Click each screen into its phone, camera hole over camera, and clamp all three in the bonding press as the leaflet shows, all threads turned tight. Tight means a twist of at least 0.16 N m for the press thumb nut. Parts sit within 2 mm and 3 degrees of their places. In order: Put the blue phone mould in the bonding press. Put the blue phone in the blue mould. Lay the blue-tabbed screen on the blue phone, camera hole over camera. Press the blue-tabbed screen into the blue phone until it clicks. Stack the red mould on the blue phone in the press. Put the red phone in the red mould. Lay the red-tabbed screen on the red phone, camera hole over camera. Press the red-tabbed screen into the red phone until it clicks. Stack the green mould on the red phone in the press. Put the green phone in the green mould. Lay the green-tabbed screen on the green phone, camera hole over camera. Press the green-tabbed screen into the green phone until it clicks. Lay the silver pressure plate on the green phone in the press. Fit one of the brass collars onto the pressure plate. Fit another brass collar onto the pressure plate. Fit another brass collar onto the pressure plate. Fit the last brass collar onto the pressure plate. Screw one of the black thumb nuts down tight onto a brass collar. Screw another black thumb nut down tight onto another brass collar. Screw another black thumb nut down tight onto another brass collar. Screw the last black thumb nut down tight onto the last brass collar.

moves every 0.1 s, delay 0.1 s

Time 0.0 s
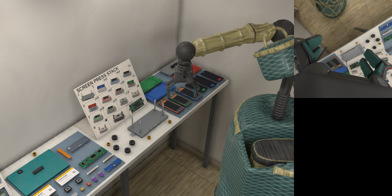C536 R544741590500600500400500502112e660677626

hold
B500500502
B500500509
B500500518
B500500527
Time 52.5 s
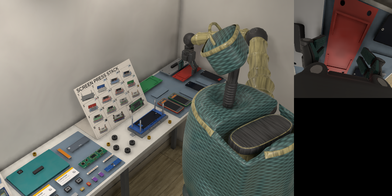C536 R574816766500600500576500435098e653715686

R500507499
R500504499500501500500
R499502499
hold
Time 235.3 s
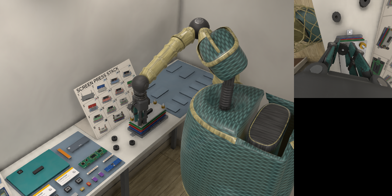C536 R496798612500600500469500595027e575705696

R499499499500550500500e499496498
R499499500500551500500
R499499500500551500500
R499499500501550500500e498496498
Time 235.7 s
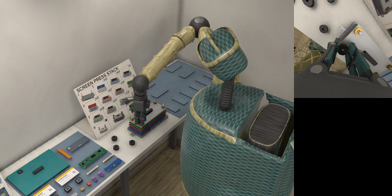C536 R496798612500600500543500590027e575702695

R499499500501550500500
R499499500500551500500
R499499500501551500500e498494498
R499499500501550500500
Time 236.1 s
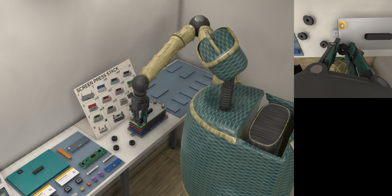C536 R496798612500600500590500544027e575701694

R499499500501543500500
R499499500501533500510e498497498
R499499500500510500500
R499499500500485500500
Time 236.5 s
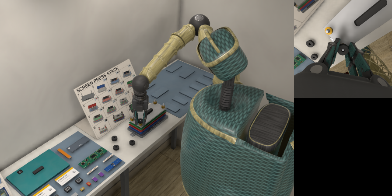C536 R496798612500600500599500490032e575700694

R500500500501466500500
R500500499501455500500e498505501
R500500499500450499500
R500500500499449499500
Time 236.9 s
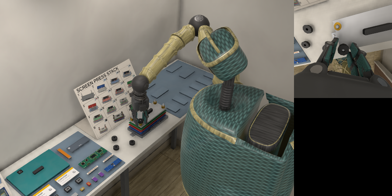C536 R495798612500600500591500542037e575701694

R500501500499448500500e502506502
R500500499500448500500
R500500499500449500500e500506502
R500499500500449500500
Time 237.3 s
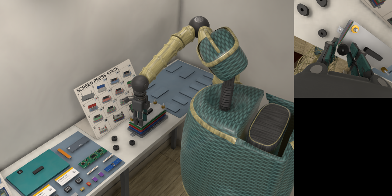C536 R495798612500600500535500594037e575703695

R501500500500449500500
R500500500500449500500e501506502
R500500499499449500500
R500500499499449500500
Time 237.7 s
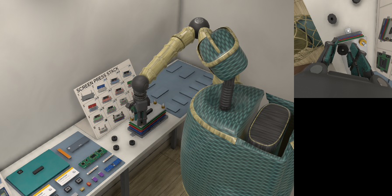C536 R495798612500600500460500591037e575705695

R500500500500449500500e500504501
R500500500500449500500
R500500500500449499500
R500500500500448500500e500505501
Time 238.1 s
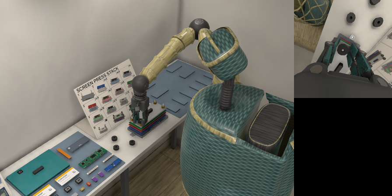C536 R496798612500600500404500528037e575707696

R500500499500448500500
R500500499500449500500
R499499499500449500500e500505501
R500499500500449500500
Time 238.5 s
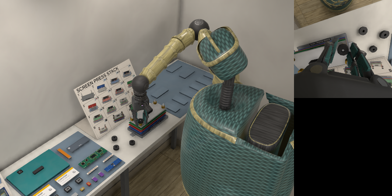C536 R496798612500600500408500462037e576708696

R500500500500449499500
R500500500500449499500e499504501
R500500499500449500500
R500500500499455500500
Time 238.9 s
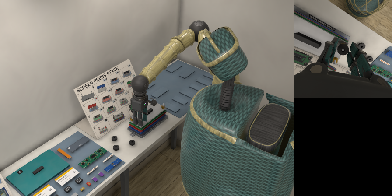C536 R495798612500600500469500405037e576710697

R500500500500464500480
R500500499500478500500
R500500499500491500500
hold
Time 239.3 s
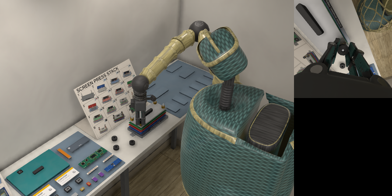C536 R496798612500600500505500400027e576710697

hold
hold
R499500500500512500500e499503500
R499500500500526500500
R499500500500538500500
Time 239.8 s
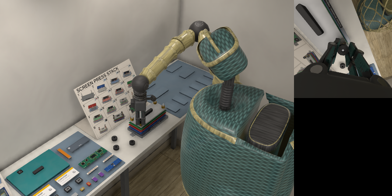C536 R496798612500600500498500400027e576711697

R499500500501547500500e499497499
R499500500501552500500
R499499500500553500500
R499499500501552500500e498497499
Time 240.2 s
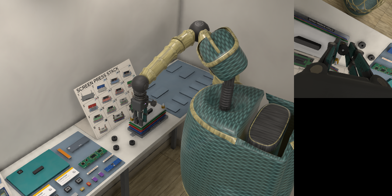C536 R496798612500600500438500422027e576710697

R500499500501552500500
R499499500501553500500
R499499500501553500500
R499499500501553500500e499497499
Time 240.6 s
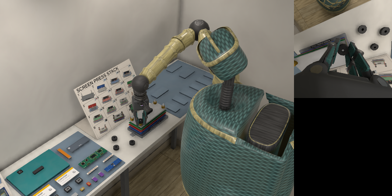C536 R496798612500600500401500488027e576708696

R500499500501553500500
R500499500501552500500
R500499500501552500500e499495499
R500499500501552500500
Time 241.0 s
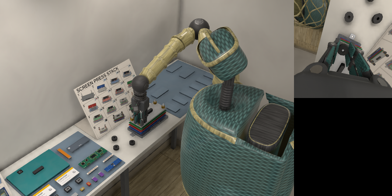C536 R496798612500600500422500562026e576706696

R500499500501552500500
R500499500501552500500e499495498
R500499500501552500500
R500499500501552500500
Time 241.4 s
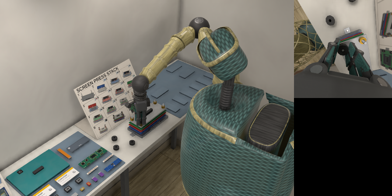C536 R496798612500600500488500599026e576705695

R500499500501552500500e498495498
R500499500501552500500
R500499500501550499500
R500499500501542499500e497495498
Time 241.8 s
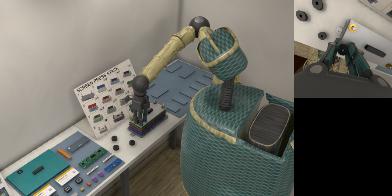C536 R496798612500600500562501578026e575703695

R500499500501531500500
R500499500501517500500
R500499500500506499500
hold
